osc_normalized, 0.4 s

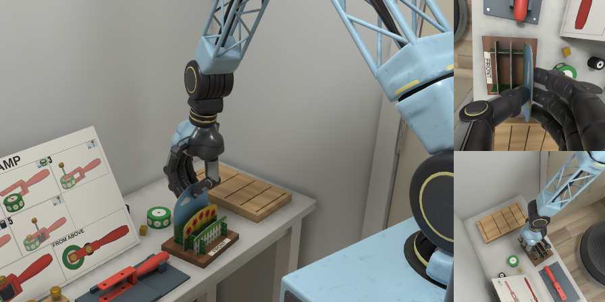R 725 9 148, 14 5 -99, 93 34 15, 0, tips 0 -10 175, 30 9 177, 0 9 178, -30 9 177. Camera -268 657 812, 72 -54 -43, -59 -81 3

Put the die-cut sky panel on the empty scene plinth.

[-0.002, 0.002, -0.063, 0.000, 0.000, 0.000, 1.00, 0.000, 0.000, 0.000, 0.000, 0.000, 0.000, 0.000, 0.000, 0.000, 0.000, 0.000, 0.000]
